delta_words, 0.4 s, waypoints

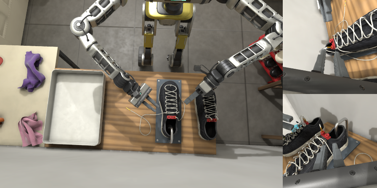R 57 870 93, 73 38 -57, -61 0 -79, 14. L 206 827 120, -65 50 -57, 38 86 33, 20. Base. Camera 1866, -1 98 18, 100 1 0

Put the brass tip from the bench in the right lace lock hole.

R left 101 down 17 away 16 tipaway 27 cw 1 tipleft 34 L right 0 tipaway 0 B500500499
